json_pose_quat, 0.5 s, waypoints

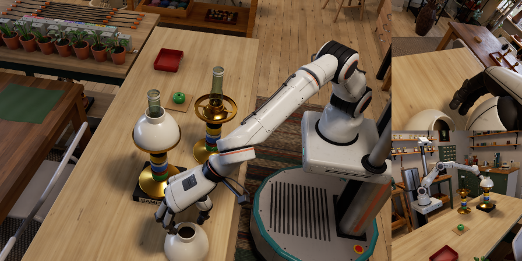R 564 591 136, -1 -1 -100, 90 43 -1, 59, tips 21 25 176, 34 105 178, 9 106 177, -14 58 84, -31 57 77. Base. Camera 459 1119 1052, 11 -70 -71, -98 -18 2
{"arm": {"position": [0.564, 0.591, 0.136], "rotation": [0.002, -0.534, -0.846, 0.004], "gripper": 0.059, "thumb": [0.021, 0.025, 0.176], "index": [0.034, 0.105, 0.178], "middle": [0.009, 0.106, 0.177], "ring": [-0.014, 0.058, 0.084], "little": [-0.031, 0.057, 0.077]}, "base": [0.000, 0.000, 0.000]}

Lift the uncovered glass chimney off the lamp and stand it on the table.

{"arm": {"position": [0.546, 0.547, 0.247], "rotation": [0.001, -0.534, -0.845, 0.006], "gripper": 0.056, "thumb": [0.021, 0.027, 0.176], "middle": [0.009, 0.105, 0.177], "ring": [-0.014, 0.058, 0.092], "little": [-0.030, 0.055, 0.082]}}
